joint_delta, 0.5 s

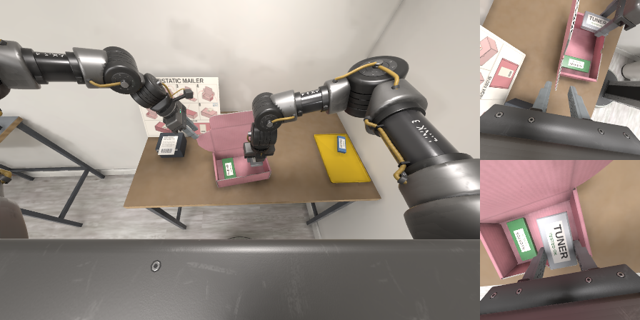R joints 89 9 -110 102 -70 -17 -5, 496 -67 124, 20 2 -98, 13 -99 1, 51. L joints 105 37 -119 103 -43 13 -100, 552 180 229, 8 -41 -91, -98 -19 0, 33. Torso joints 818. Base. Head 0 57. Camera 120 1 700, 54 0 -84, 0 -100 0

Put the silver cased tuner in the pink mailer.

R478437499417517504448493 L500501500500500500499500 B500500500
